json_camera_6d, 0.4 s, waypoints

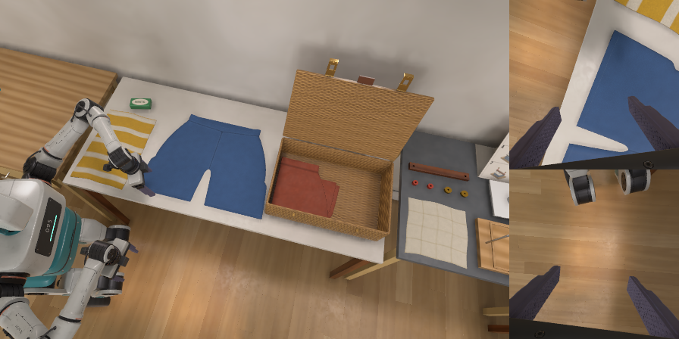R -505 380 1236, -3 44 90, 30 -85 43, 104. L -452 55 1343, 10 38 92, -26 -88 39, 104. Base. Camera 1412, 3 -44 -90
{"right": {"position": [-0.505, 0.380, 1.236], "rotation": [-0.952, -0.286, 0.106, 0.303, -0.849, 0.433], "gripper": 0.104}, "left": {"position": [-0.452, 0.055, 1.343], "rotation": [-0.960, 0.279, -0.009, -0.259, -0.882, 0.394], "gripper": 0.104}, "base": [0.000, 0.000, 0.000]}

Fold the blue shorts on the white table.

{"right": {"position": [-0.495, 0.297, 1.276], "rotation": [-0.810, -0.538, 0.235, 0.586, -0.719, 0.373], "gripper": 0.092}, "left": {"position": [-0.427, -0.030, 1.400], "rotation": [-0.867, 0.496, 0.043, -0.452, -0.820, 0.353], "gripper": 0.092}, "base": [0.000, 0.000, 0.000]}
